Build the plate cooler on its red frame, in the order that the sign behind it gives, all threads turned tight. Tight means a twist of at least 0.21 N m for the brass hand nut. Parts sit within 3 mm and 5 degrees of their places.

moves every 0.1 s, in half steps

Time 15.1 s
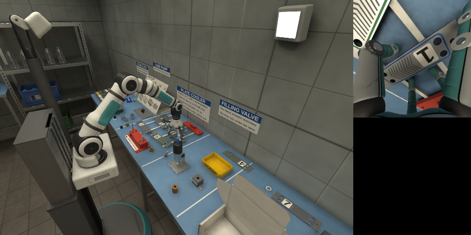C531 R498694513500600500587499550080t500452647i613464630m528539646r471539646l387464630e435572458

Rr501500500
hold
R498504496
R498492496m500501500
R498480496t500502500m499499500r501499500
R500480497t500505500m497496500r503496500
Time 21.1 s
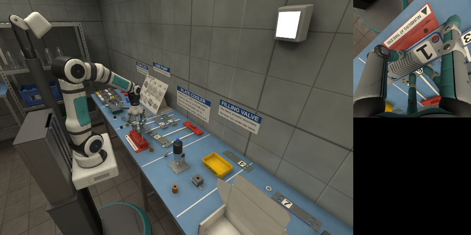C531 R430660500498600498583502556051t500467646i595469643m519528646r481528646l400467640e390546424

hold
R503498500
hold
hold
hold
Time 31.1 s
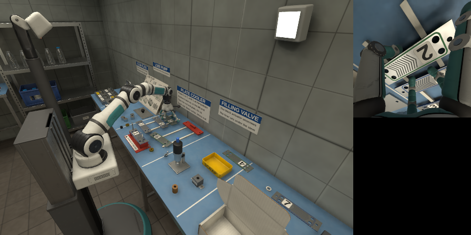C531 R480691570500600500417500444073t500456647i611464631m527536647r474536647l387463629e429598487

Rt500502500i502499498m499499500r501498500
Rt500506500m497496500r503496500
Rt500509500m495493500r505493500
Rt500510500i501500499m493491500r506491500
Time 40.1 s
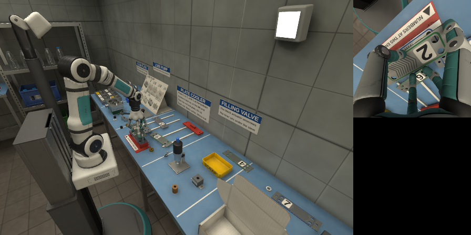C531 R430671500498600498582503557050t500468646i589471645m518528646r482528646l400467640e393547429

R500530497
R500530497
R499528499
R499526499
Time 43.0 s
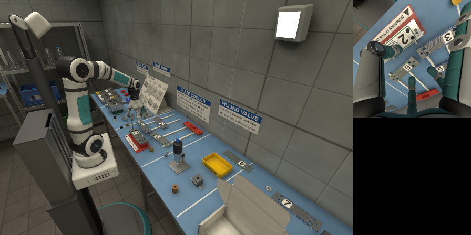C531 R430655516501600504582496557074t500455646i611464631m526536646r473536647l389464631e392546428

R503502609511500496500
R502510606
R502530600499500501500i501500499
R502550585492500503500
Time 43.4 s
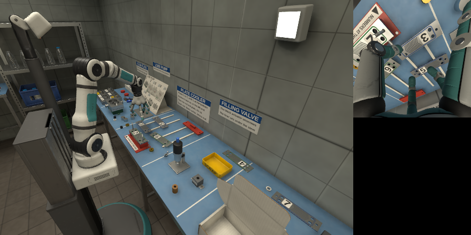C531 R430659539502600505582496557074t500455646i613463629m526536646r473536647l389464631e397551446

R501568554492500503500
R500572521493500502500
R500556503
R500534497
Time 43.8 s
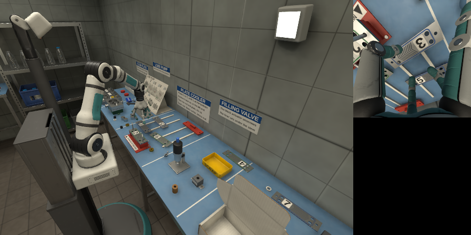C531 R430673544500600500582500557074t500455646i611464631m526536646r473536647l389464631e402558460

R498514496i502499498
R498504496500500500500
R500498497
hold
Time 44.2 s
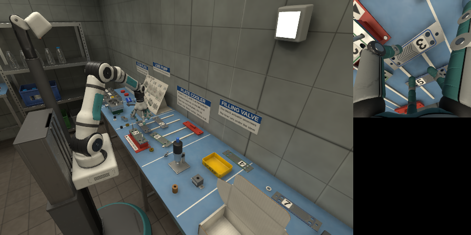C531 R430674544500600500582500557074t500455646i613463629m526536646r473536647l389464631e402559461

R500500497
R503520497
R505542497
R505554497
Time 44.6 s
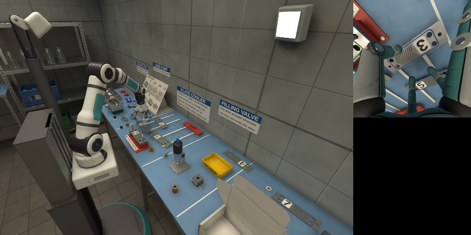C531 R431680544500600500582500557074t500455646i613463629m526536646r473536647l389464631e403560463

R503552497
R500542497501500501500
R500532497
R500522497
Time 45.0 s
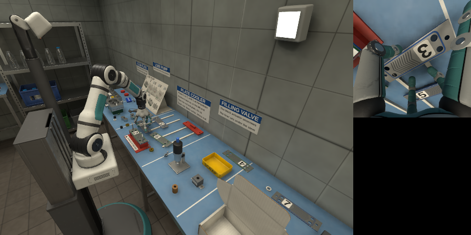C531 R431689544500600500582500557074t500455646i613463629m526536646r473536647l389464631e405563467

R500514497
R499506499
hold
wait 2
R498498496
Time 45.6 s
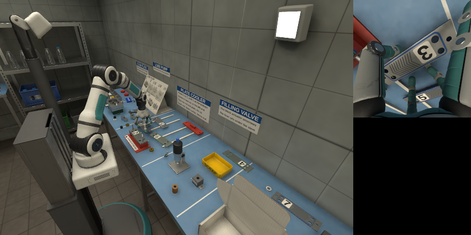C531 R431691544500600500582500557074t500455646i613463629m526536646r473536647l389464631e405564468

Rt500501500m499499500r501498500
R498498496t500505500m497496500r503496500
Rt500508500m495493500r505493500
Rt500510500m494491500r506491500
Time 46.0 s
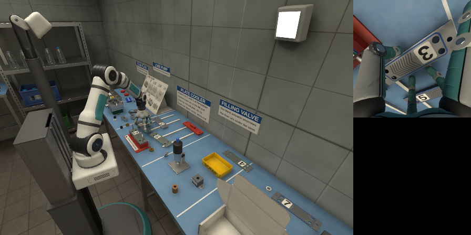C531 R431691544500600500582500557065t500460646i613463629m524533646r476533647l389464631e405564468

Rt500501500m500499500r501499500l499499498
Rt500504499i498501501m498497499r503496499l500500499
R500498497499500499500t500504498i496501503m498497498r503497498l502500501
Rt500507498i495502504m496495498r504495498l502501502
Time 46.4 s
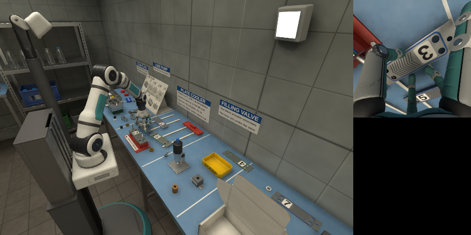C531 R431691544500600500582500557056t500464646i611464631m521529646r479529646l391465633e405564468

Ri496501503m497496499l502501501
Rt500505499i498501502r502496499l502501501
Rt500506498i499500501m498496499r502496499l502501502
Rt500507498m497495499r503495499l501500501
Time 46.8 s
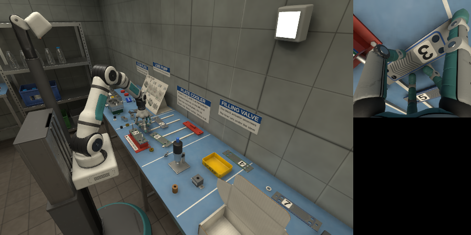C531 R431691544500600500582500557050t500467646i603466638m519527645r481527646l399467639e405564469

Ri499501501m497495498r503495498l501500500
Ri498501502l501500500
Ri497501502l501500501
Rl505502503
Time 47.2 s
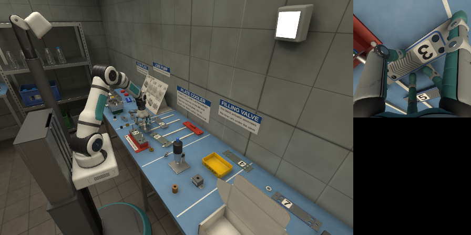C531 R431691544500600499582500557049t500466646i600468640m518527645r482527645l399467639e405564469

R500502497t500508497i498500501l506502504
R500506497i497501502l504501502
Ri497501502l503501502
hold
R500500497l503501501
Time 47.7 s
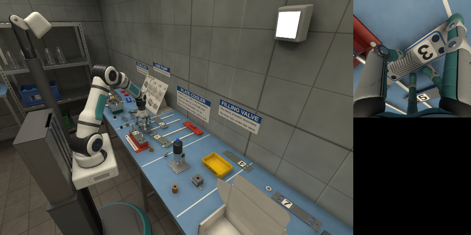C531 R431691544500600500582500557049t500466646i597468642m517527645r483527645l405469643e405564469

R500496497l501500500
R500488497l501500500
R498476496l503501501
R497460497
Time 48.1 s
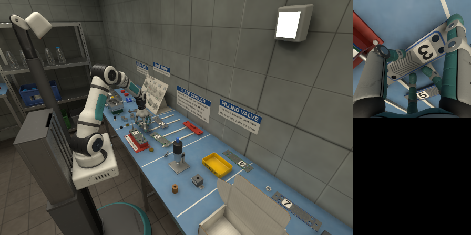C531 R431689544500600499582500557049t500466646i597468642m517527645r483527645l407470644e405563468

R499446499
R499430499
R500424497
R500448497
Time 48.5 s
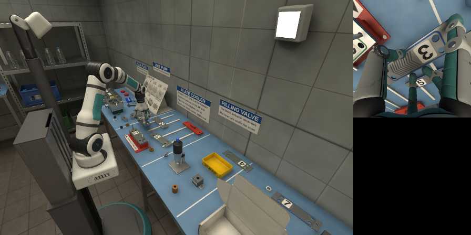C531 R431674544500600500582500557049t500466646i597468642m517527645r483527645l410471645e403559462

hold
hold
hold
R499530499
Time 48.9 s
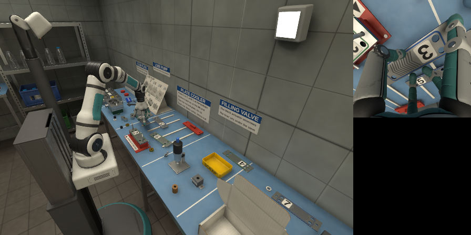C531 R431674544500600500582500557049t500466646i597468642m517527645r483527645l410471645e402559461

R499562499501500501500
R499570499
R500554497
R500536497
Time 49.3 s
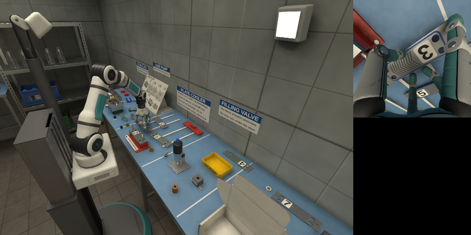C531 R431688544499600500582501557049t500466646i597468642m517527645r483527645l410471645e404563467

R500524497
R500510497t500503498i504499497m501499500r499499500l495498497
Rt500495500i511497492m506505501r494505501l484495491
Rt500489501i512496491m509509502r491509502l483495489
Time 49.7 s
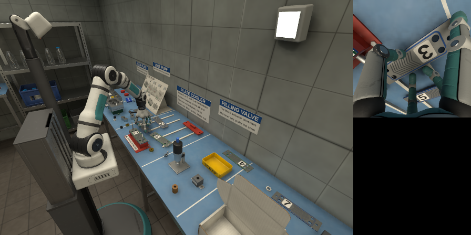C531 R431690544500600500582500557054t500465645i603467638m520529645r480528646l400467640e405564468

Rt500488501i510497492m508509501r492509501l485495489
Rt500493501i507497494m505506501l494498495
Ri505498495l495498495
Rl496499496
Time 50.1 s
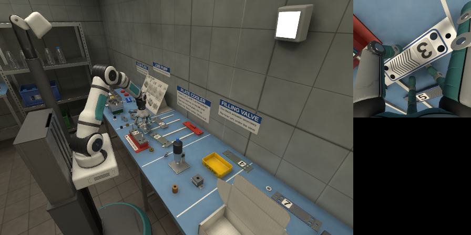C531 R431690544500600500582500557073t500455647i612464630m526536647r474536646l393465634e405564468

R499496499l496499497
R499482499l497499497
R500468497
R498474496l496499497
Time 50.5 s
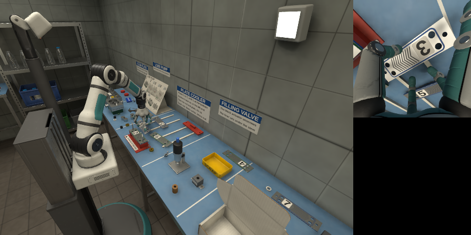C531 R431686544500600500582500557073t500455647i613463629m526536647r474536646l393465635e405563467

Rl497499497
hold
Rl496499497
R500494497501500499500l497499497
R498474496507500493500
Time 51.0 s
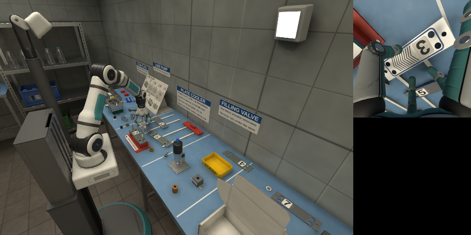C531 R431686544500600500582500557073t500455647i613463629m526536647r474536646l393465634e404562466

R496452496512500484500l496499497
R493442493517500475500l497499497
R490450491521500470500
R490490491520500472500l496498497
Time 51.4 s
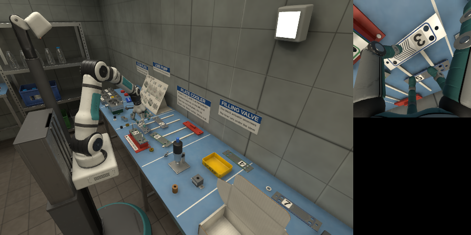C531 R431676543516598512581480555073t500455647i613463629m526536647r474536646l393466635e398555456

R490530494516500479500l497499497
R493552496l496499497
R497554497503500497500l496499496
R500546497
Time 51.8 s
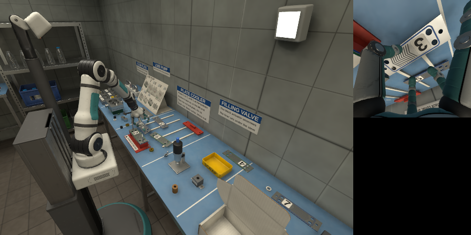C531 R429685543526595518578468554073t500455647i613463629m526536647r474536646l390464631e396556458

R500534497
R500522497
R500514497
hold
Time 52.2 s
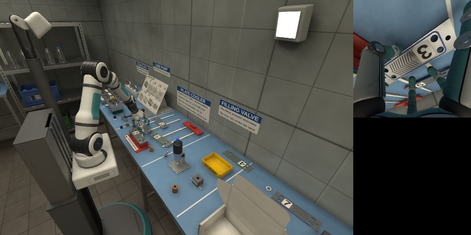C531 R429690543526595519578468554073t500457646i613463629m526536647r474536646l388464629e397558461

Rt500498500
hold
Rt500497501
Rt500496501
R501504499
R501506499500498497500t500499501m499498500r501499500
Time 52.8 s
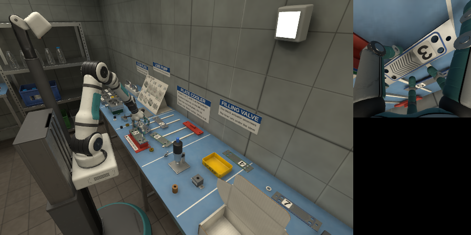C531 R429691543525595518578469554072t500457646i613463629m526536647r474536646l388464629e397558462

Rt500503501m497496500r503496500
Rt500507501m495493500r505493500
Rt500509501m493491500r506491500
Rt500500501m499499500r500499500
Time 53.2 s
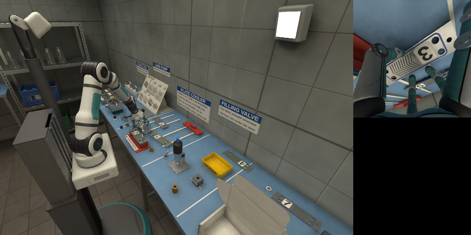C531 R429691543526595518578469555058t500465646i613463629m522530647r478531646l388464629e397558462

Rt500502500i498501502m498497499r502497499l502500502
Rt500505499i495502504m496494498r503495499l504501503
Rt500505499i494502505m496494498l505501504
Rt500505499i494502505r503496499l506502505
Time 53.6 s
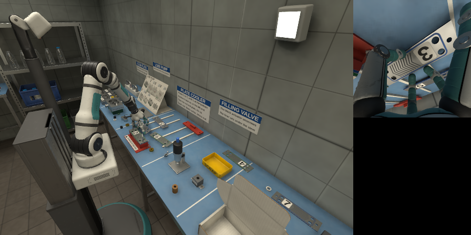C531 R429691543526595518578468554052t500468645i609465632m520528646r480528646l391464632e397558462

Rt500504499i495502504m497495498r503496498l505502504
Rt500505498i494502504m496494498r503495498l505502504
Ri494502504m496493498r503494498l506502504
Rt500506498i494502504r504494498l506502504
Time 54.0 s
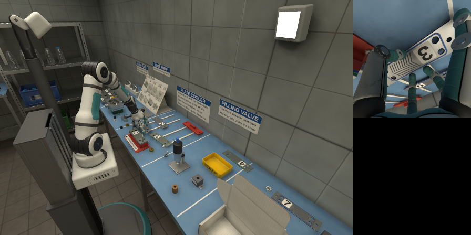C531 R429691543526595518578468554051t500468645i602467637m519528646r481528646l397467637e397558462

Rt500507498i495502503l506502504
Ri495502503l506502504
Ri495501503m496493497l506502504
R503506497l506502503
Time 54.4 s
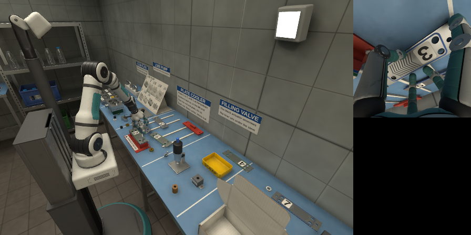C531 R429691543526595518578468554051t500468645i597469641m519528646r481528646l404469641e397558462

R504510498i496501502l506502503
Ri496501503l505502503
hold
R503506497i496501502
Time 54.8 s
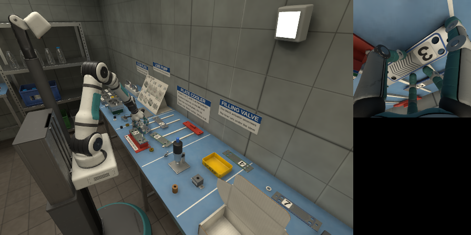C531 R429691543526595518578468554050t500468645i593470643m518529646r482528646l409471644e397559462

R501500496
R498492496
R495482493
R491464489
